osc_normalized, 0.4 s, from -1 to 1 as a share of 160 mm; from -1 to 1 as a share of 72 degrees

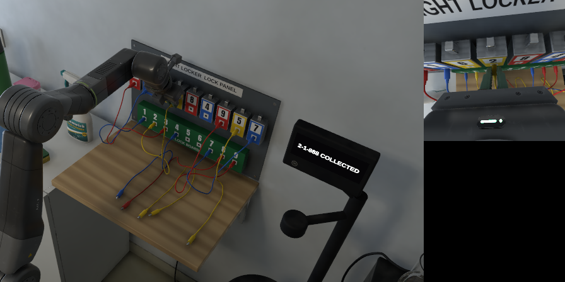R 651 -287 1076, 51 -22 -83, -40 -92 0, 10. Base. Camera -433 -445 1858, 76 1 -65, 12 -99 12

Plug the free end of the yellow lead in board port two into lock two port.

[-0.013, 0.006, 0.012, 0.000, 0.000, 0.000, 0.61, 0.002, -0.001, 0.000]
